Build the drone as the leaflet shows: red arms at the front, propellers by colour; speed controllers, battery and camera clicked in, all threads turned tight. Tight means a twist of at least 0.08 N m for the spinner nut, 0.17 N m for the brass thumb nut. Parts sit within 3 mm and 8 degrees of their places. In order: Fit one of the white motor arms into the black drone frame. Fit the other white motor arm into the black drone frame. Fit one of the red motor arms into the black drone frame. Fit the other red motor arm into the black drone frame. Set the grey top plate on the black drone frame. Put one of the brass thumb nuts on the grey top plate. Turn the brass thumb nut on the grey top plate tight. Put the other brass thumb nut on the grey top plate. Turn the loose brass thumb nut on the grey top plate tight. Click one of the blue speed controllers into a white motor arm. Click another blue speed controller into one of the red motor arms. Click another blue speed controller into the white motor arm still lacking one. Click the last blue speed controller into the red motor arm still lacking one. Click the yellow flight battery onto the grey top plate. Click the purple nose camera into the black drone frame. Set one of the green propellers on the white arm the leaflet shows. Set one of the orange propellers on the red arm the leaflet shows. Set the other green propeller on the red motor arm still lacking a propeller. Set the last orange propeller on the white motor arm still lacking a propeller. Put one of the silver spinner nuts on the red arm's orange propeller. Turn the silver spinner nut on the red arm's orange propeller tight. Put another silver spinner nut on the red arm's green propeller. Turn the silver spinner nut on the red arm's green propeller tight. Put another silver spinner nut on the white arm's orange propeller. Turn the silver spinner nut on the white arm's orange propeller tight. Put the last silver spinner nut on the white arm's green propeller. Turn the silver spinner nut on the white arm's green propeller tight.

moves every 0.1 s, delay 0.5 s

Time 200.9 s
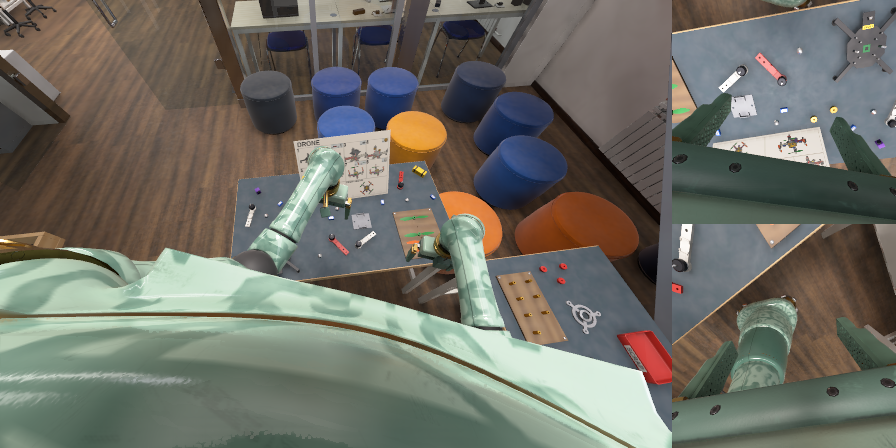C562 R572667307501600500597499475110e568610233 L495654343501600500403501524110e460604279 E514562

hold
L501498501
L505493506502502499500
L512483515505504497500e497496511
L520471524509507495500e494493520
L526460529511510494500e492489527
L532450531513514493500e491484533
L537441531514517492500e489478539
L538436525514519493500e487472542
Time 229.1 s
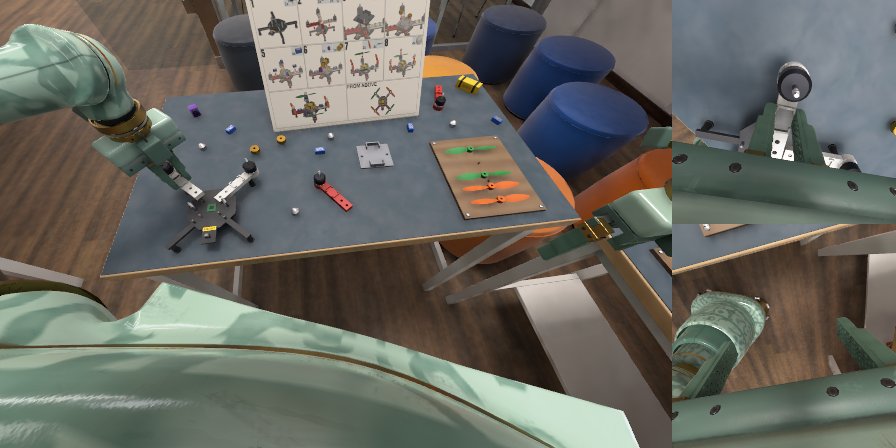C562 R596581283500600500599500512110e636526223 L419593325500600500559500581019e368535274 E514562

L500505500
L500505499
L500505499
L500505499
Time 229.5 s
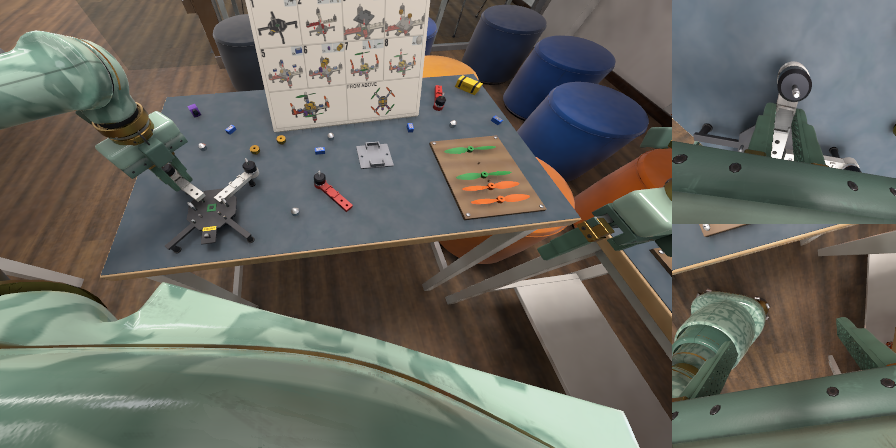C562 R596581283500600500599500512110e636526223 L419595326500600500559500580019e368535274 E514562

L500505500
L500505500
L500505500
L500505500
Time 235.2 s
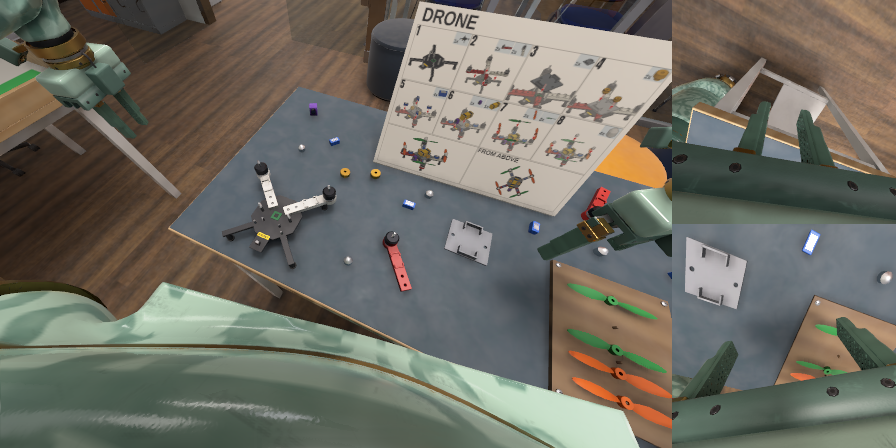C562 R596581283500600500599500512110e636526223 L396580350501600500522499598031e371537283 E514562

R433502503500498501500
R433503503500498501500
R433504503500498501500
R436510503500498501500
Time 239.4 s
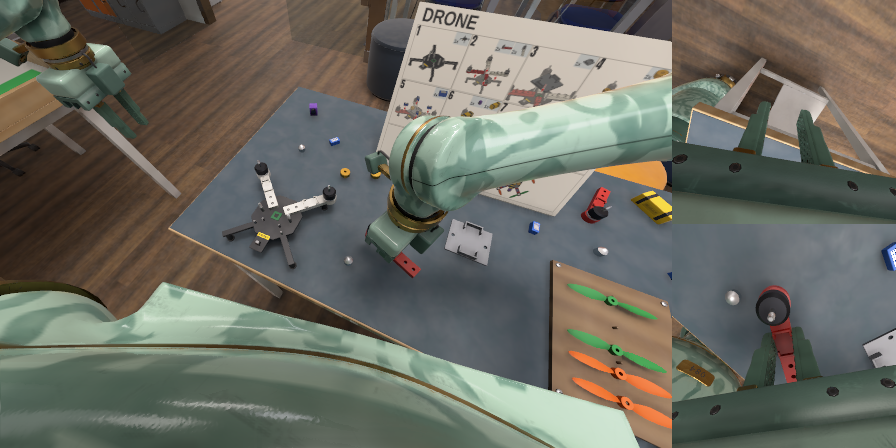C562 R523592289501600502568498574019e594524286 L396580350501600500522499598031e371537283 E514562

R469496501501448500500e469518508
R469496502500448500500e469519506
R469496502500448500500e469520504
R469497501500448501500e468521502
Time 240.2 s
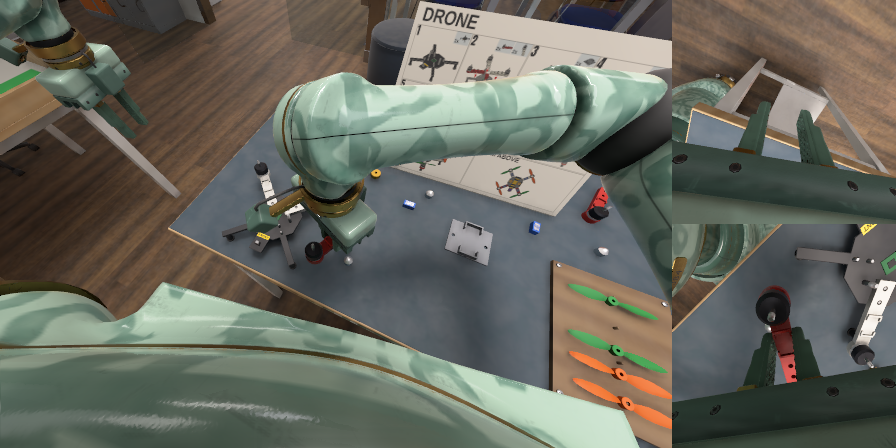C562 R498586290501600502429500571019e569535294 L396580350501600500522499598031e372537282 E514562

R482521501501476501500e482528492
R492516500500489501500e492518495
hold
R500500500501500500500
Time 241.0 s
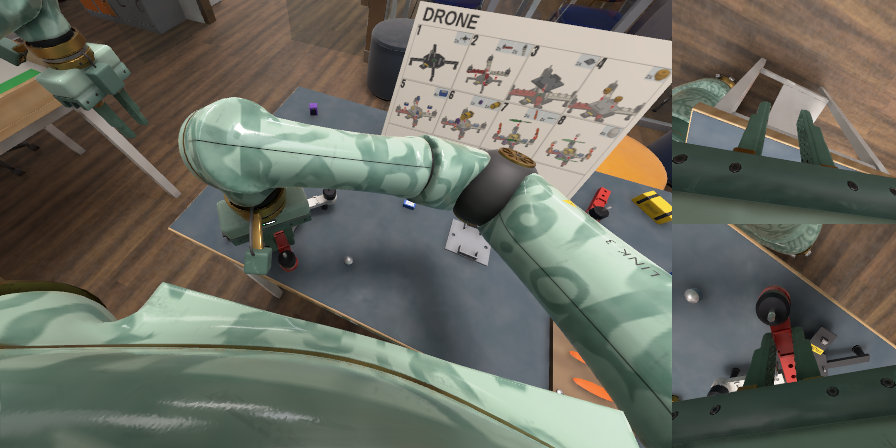C562 R477592291501600502407501463019e547555291 L396580350501600500522499598031e372537282 E514562

R501504501
R501505501499501499500
R501505500
R500505499
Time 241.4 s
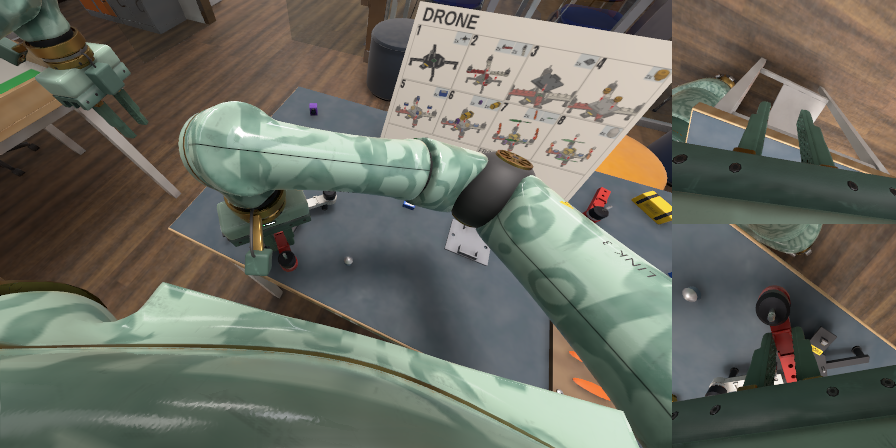C562 R477592292501600502407501463019e547555291 L396580350501600500522499598031e372537282 E514562

R500505499
R500505500
R501505500500501500500
R501505500
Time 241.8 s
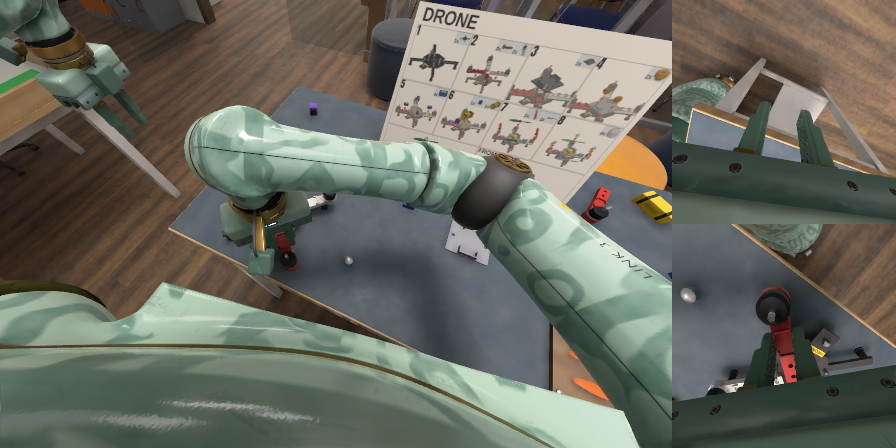C562 R477594292501600501407501464019e547556291 L396580350501600500522499598031e372537282 E514562

R500505499
R500506499500500500500
R500505499
R500505500
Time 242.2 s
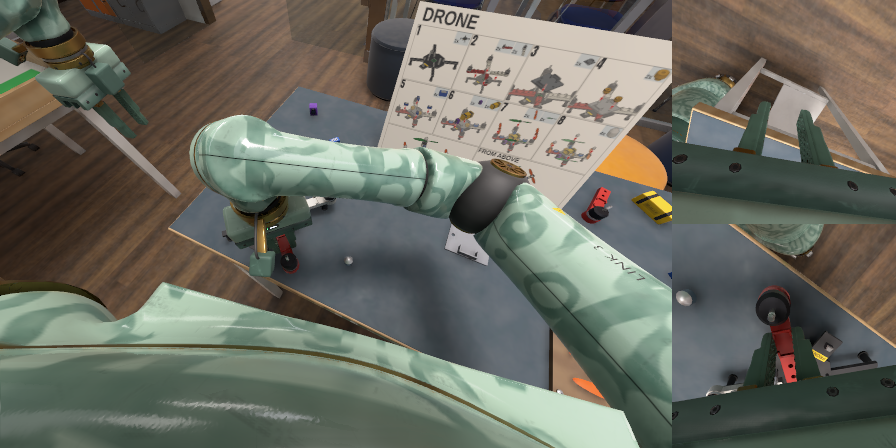C562 R477596292501600501407502464019e547558291 L396580350501600500522499598031e372537282 E514562

R500507500
R500499500
hold
hold
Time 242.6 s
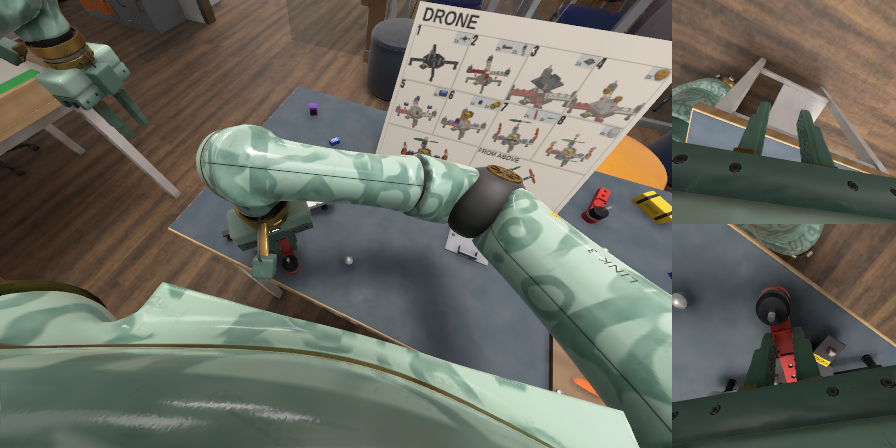C562 R477599292501600501407501464019e547560290 L396580350501600500522499598031e372537282 E514562

hold
hold
hold
R500500499500500500512
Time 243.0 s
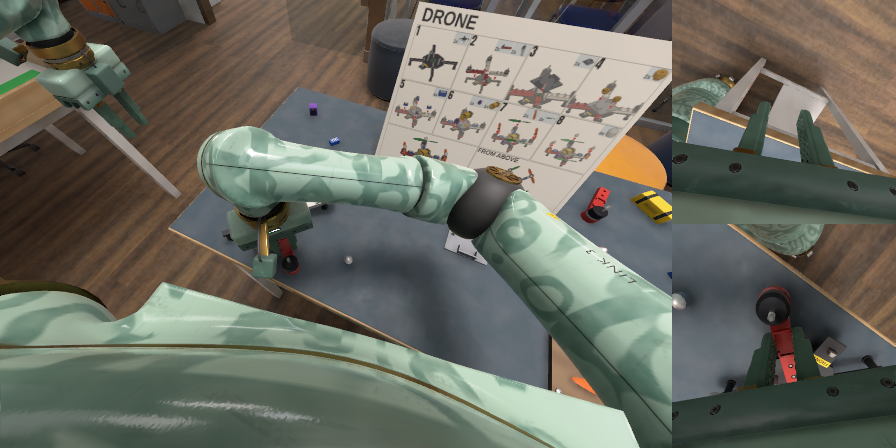C562 R477599292501600501407502464019e547560290 L396580350501600500522499598031e371537283 E514562

hold
hold
hold
R501496500
R501484500
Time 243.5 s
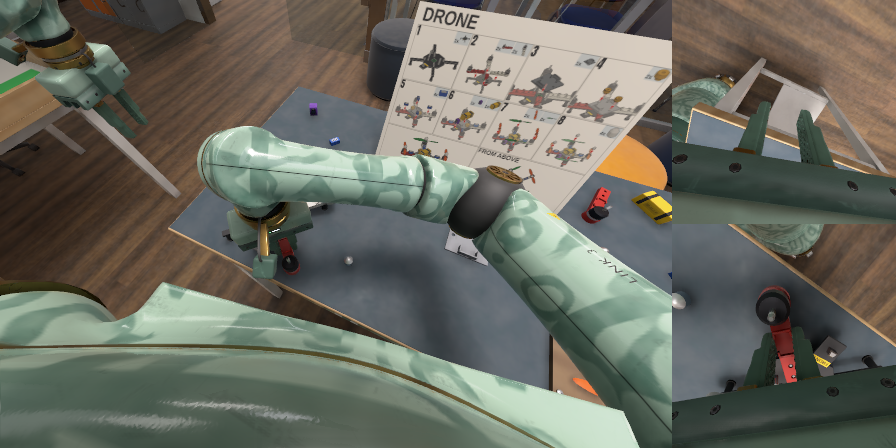C562 R477599292501600501407501464019e547560290 L396580350501600500522499598031e372537282 E514562

R500472500
R500463499
R500460499
R500468499e498474504
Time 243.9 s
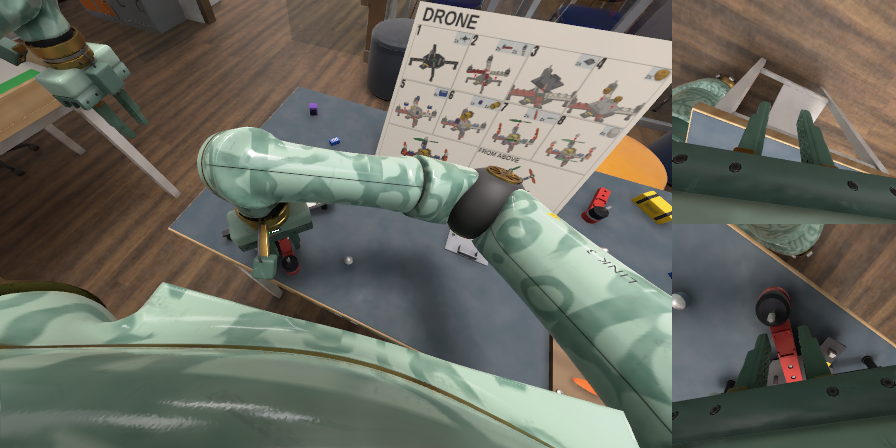C562 R477599292501600501407501464031e547560290 L396580350501600500522499598031e372537282 E514562

R500479500
R500491500
R500497500
hold
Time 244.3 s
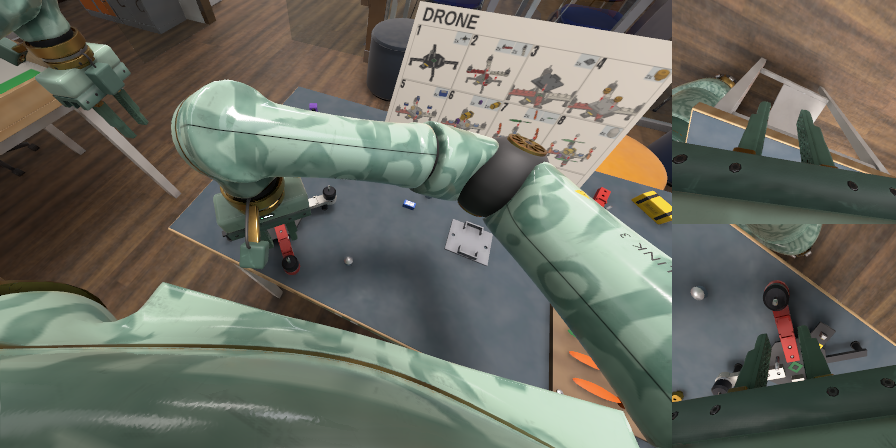C562 R477587292501600501406501465031e547550293 L396580350501600500522499598031e372537282 E514562

hold
B500501502
B500505512
B499512528
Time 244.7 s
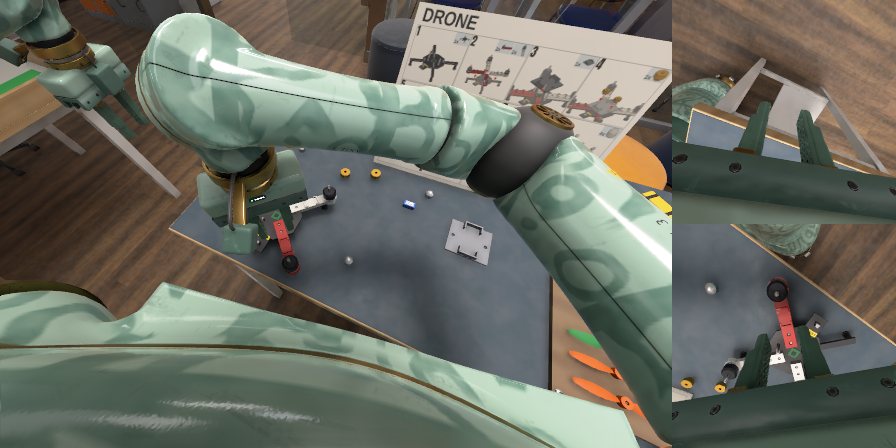C562 R477579292501600501406501465031e547543294 L396580350501600500522499598031e372537282 E514562

B499519546
B498525559
B498528566
B498528567
B498526562
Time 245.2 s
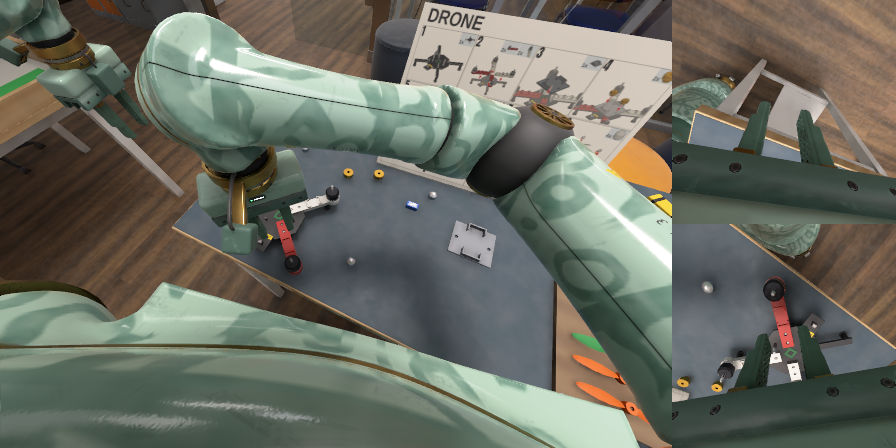C562 R477579292501600501406501465031e547543293 L396580350500600500522500598031e372537284 E514562

B498522552
B499516538
B500509521
hold
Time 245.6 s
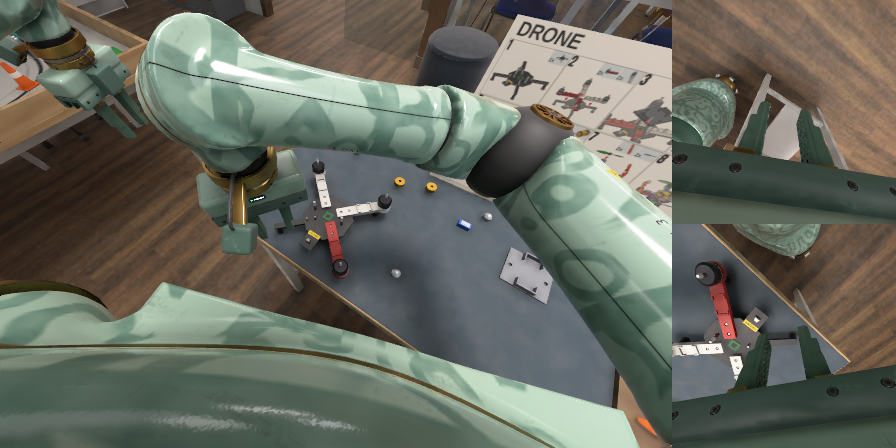C562 R477579292501600501406501465031e550543292 L396580350501600500522499598031e375537285 E514562

hold
hold
hold
hold
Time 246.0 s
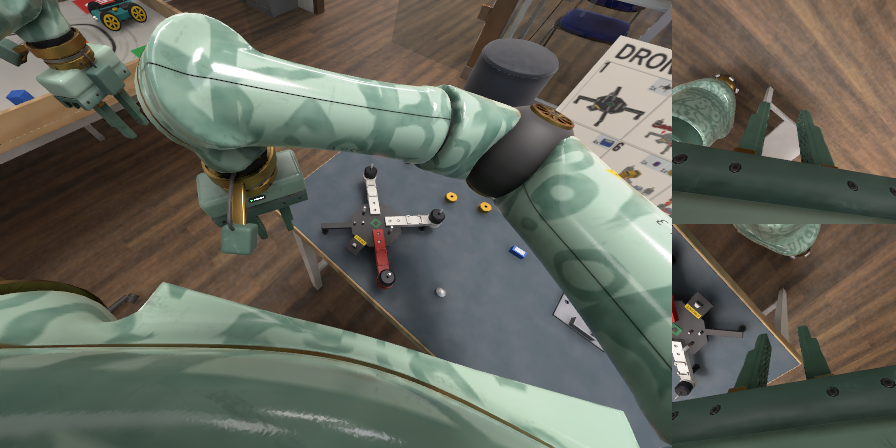C562 R477580292501600501406502465031e548543293 L397580350501600501522499598031e373537283 E514562

hold
R501497499500500500504
R504483499500502500500
R511469499500505500500
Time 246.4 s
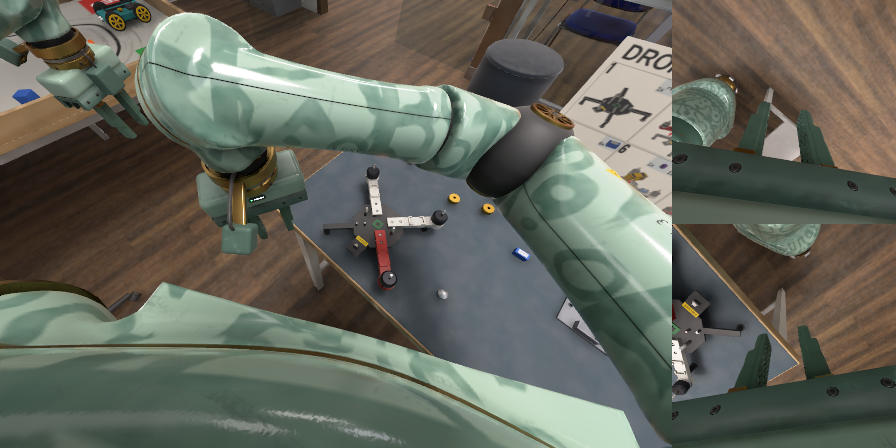C562 R477579292501600501406501465031e546543294 L396580350501600500522499598031e371537283 E514562

R529463499500508500500
R547465498500510500500
R561476498500512500500e559478498
R567488498500512500500e566489492
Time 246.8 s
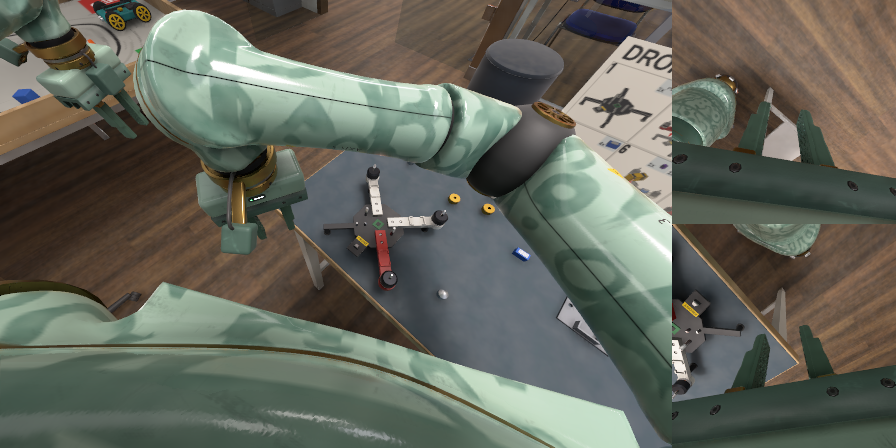C562 R477578292501600501406501465035e547542294 L396580350501600500522499598031e371537282 E514562

R569497498499512499500e570495486
R570500498499512499500e570498479
R570501497499512499500e568502473
R571501498500512499500e567504465
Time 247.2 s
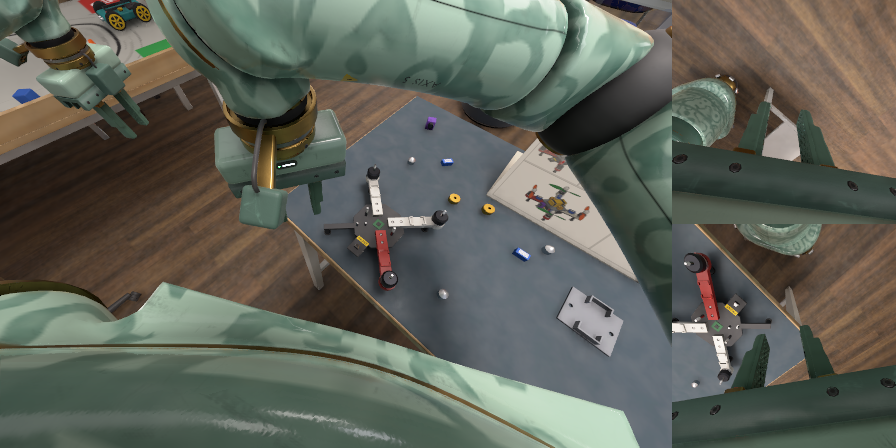C562 R491564291500600502403501477035e558529295 L396580350501600500522499598031e372537282 E514562

R571502497500512499500e563505458
R570502496499512499500e558506452
R570502495499513499500e554501444
R570501494499512499500e548498438
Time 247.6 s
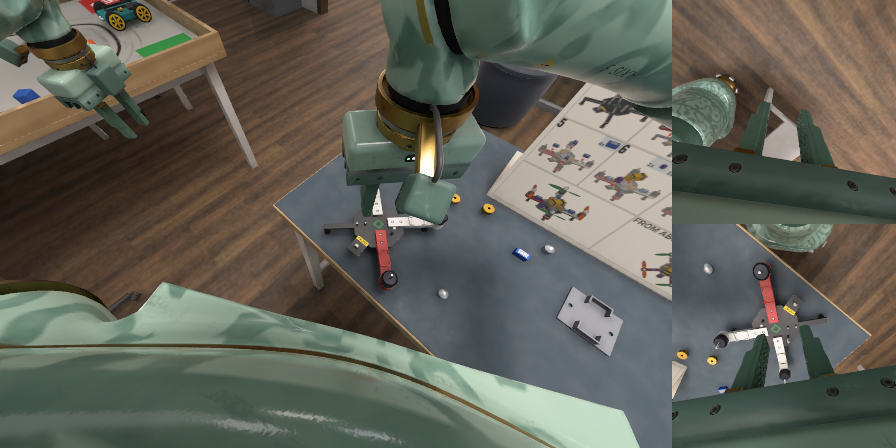C562 R520562291500600501400500494035e587526290 L396580350501600500522499598031e372537283 E514562

R570501492500512499500
R569502489500512498500
R569502487499513498500
R569501485499512499500
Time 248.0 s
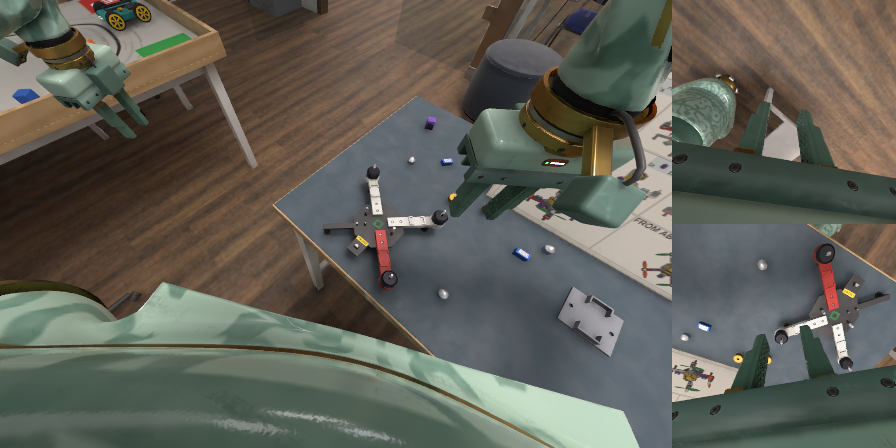C562 R549563290499600501401499512035e613528272 L396580350501600500522499598031e371537282 E514562

R569501482500512499500
R568502480500512499500
R568501480500512499500
R568501480499512499500
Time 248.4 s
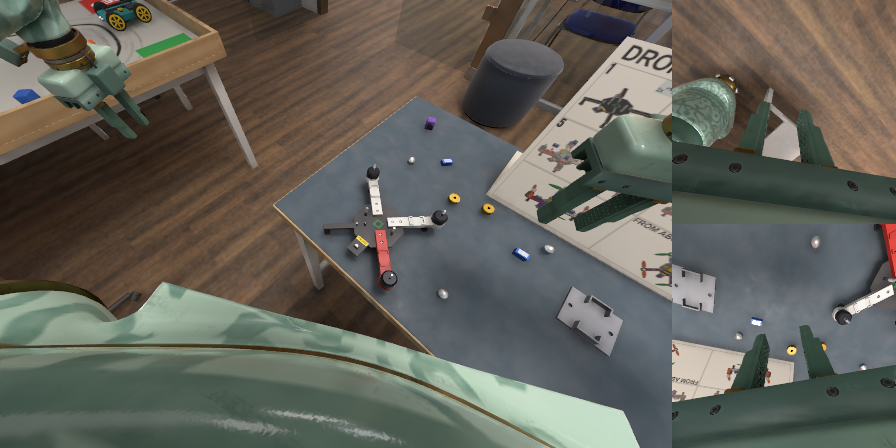C562 R578563286500600501404500529035e631530246 L396580350501600500522499598031e371537283 E514562

R568501480499513499500
R568502480500513499500
R568501479500512499500
R568501479499512499500
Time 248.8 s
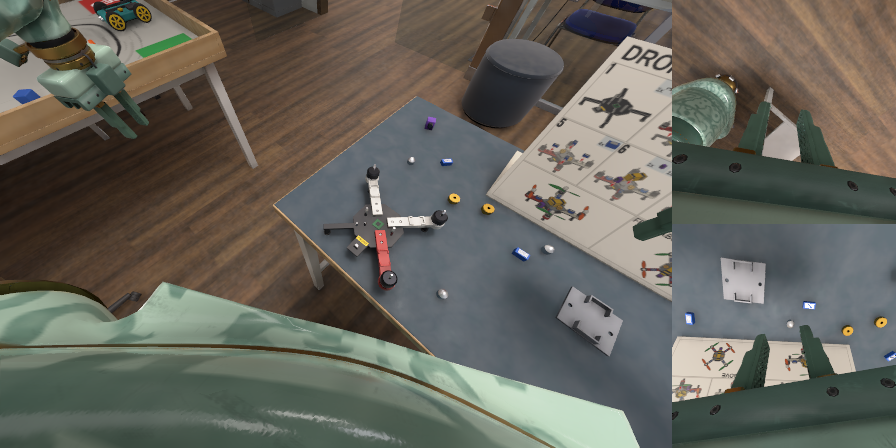C562 R606564279500600501411499546035e636531219 L396580350501600500522499598031e371537283 E514562

R568501480499512498500
R568502480500512498500
R568504479500512499500
R567507479499513499500
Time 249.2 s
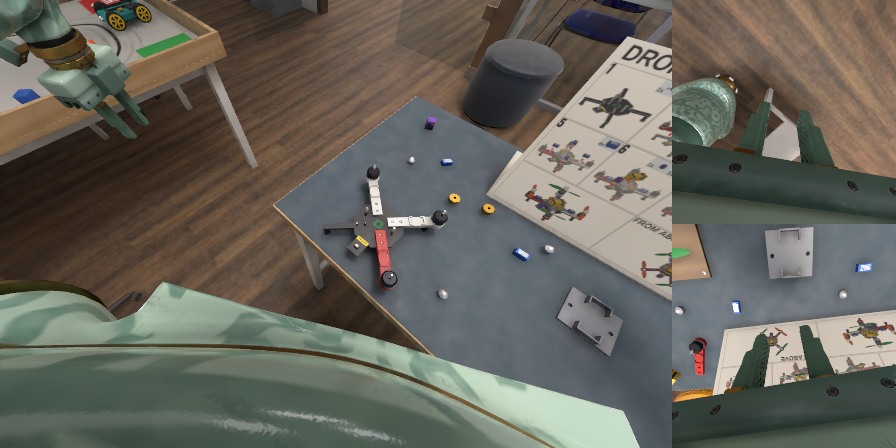C562 R634564270499600501421499561035e635531202 L396580350501600500522499598031e371537283 E514562

R563518481499513499500
R558530483499512499500
R545544486499511498500
R531553489500511498500
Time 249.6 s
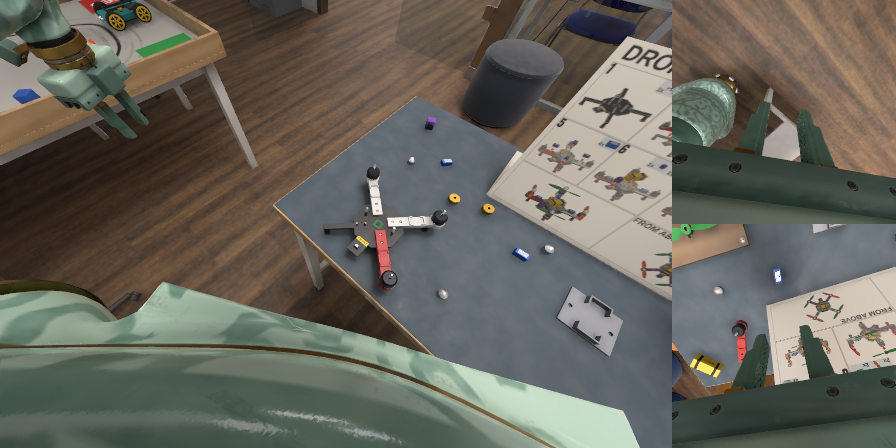C562 R662564262500600501433499574035e634530198 L396580350501600500522499598031e371537283 E514562

R518549493500508498500
R508538496500505498500
R503521498
R501507498
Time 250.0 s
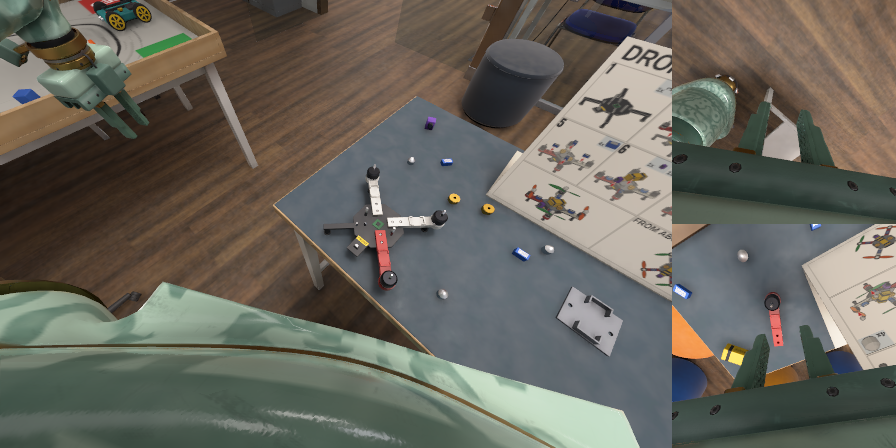C562 R687574254498600500447499585035e636532205 L396580350501600500522499598031e371537283 E514562

hold
hold
hold
hold
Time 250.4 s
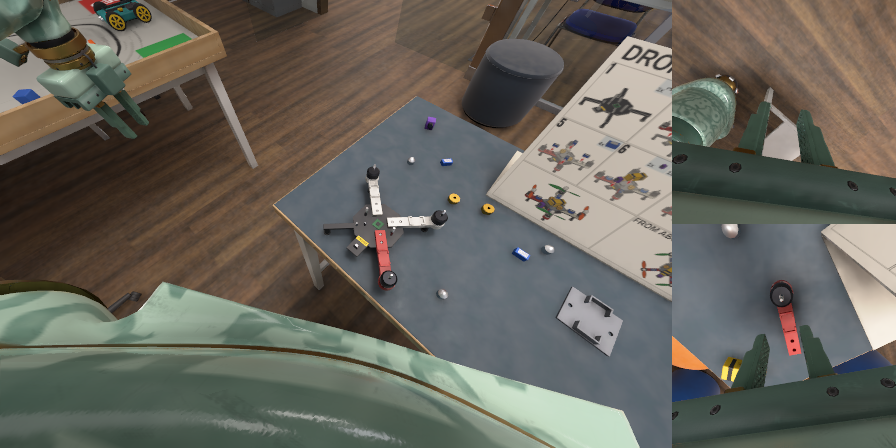C562 R693592252500600500456500590035e636535208 L396580350501600500522499598031e371537283 E514562

hold
R500500501
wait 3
E498500
E481498
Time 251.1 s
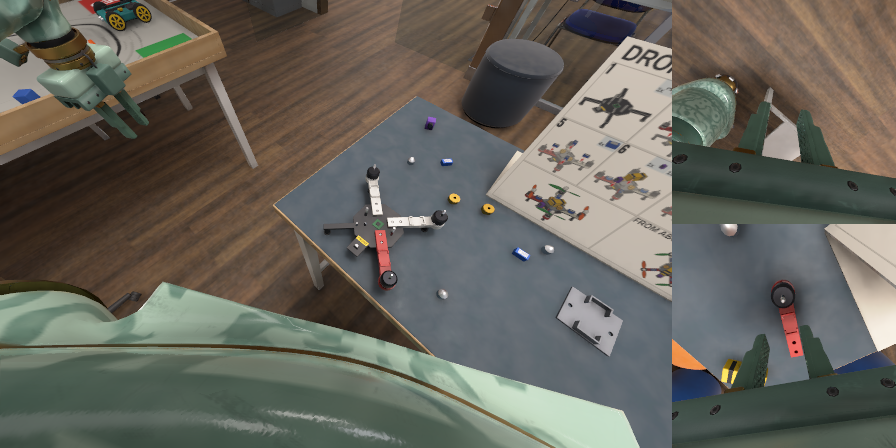C562 R694593252500600500456500590035e636535208 L396580350501600500522499598031e371537283 E514562

E452494
E419489
E396486
E391486
E408488
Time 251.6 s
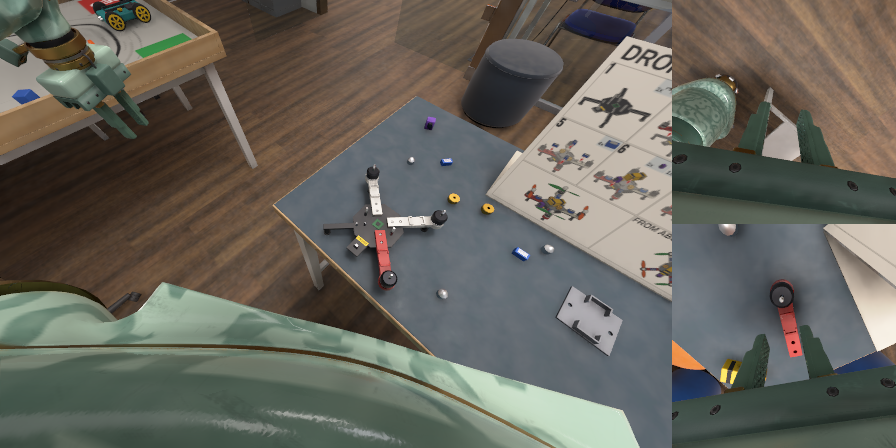C562 R694593254500600500456500590035e636535209 L396580350501600500521499598031e371537282 E514562

E441492
hold
hold
hold
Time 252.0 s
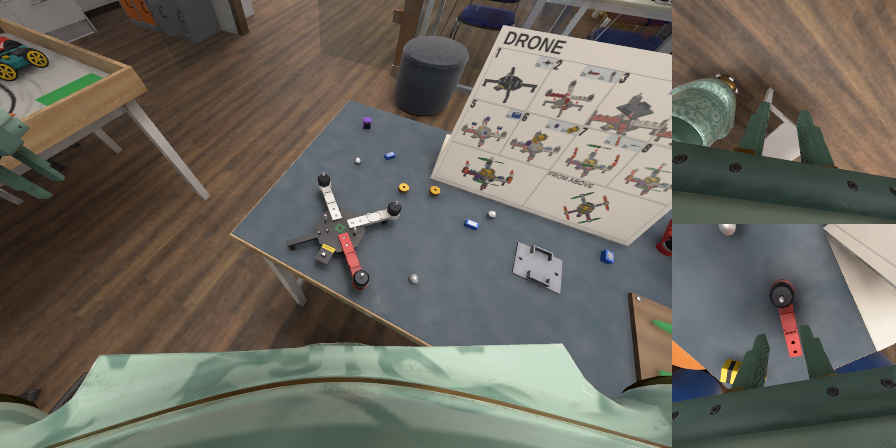C559 R677593314500600500429500571035e637536253 L364581309501600501489499599031e363538237 E495559

hold
hold
hold
R498511501499500500500
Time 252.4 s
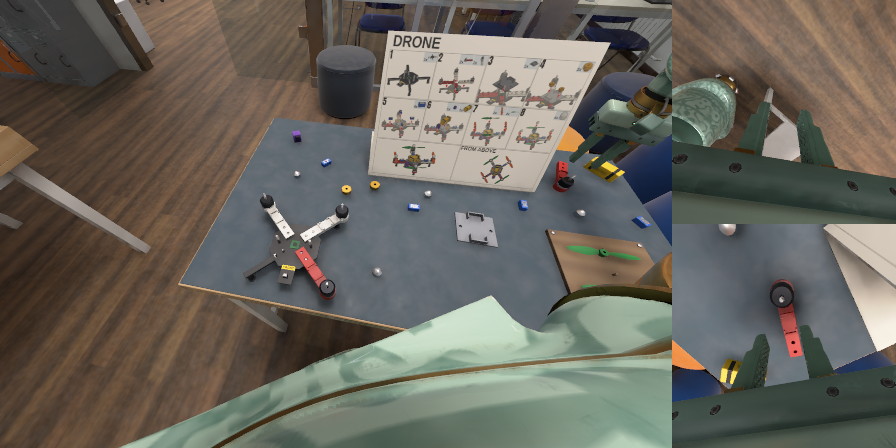C557 R650594356500600501413500550035e627536287 L349581271500600501463499593031e366538201 E480557

R497522503
R498527504
R499524502
R500518500
R500511499
R500506500
